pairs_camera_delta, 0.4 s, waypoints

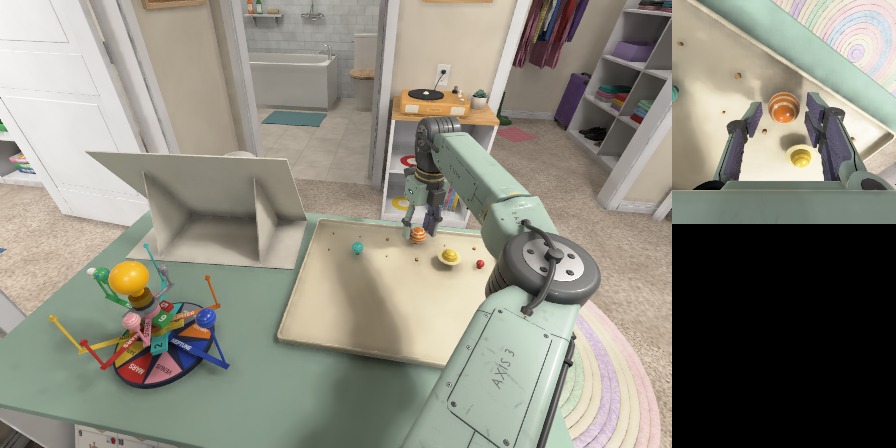R 206 14 775, 0 79 61, 93 -22 28, 56. Base. Camera 531, 0 -79 -61

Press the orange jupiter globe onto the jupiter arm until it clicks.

position x=+0 y=+7 z=+6 rotation rx=+0.1 ry=-0.1 rz=+0.0 | base forward=+0 left=+0 turn_left=+0.0
